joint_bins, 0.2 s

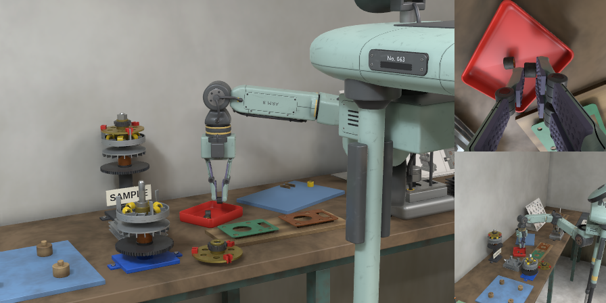R joints 45 98 -82 97 -80 97 89, 744 41 868, 0 1 -100, -58 -81 -1, 13. Torso joints 586. Base. Camera -822 1003 1377, 83 -52 -21, -54 -84 -3

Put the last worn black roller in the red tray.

129 127 127 127 127 127 125 15 128 128 128 128
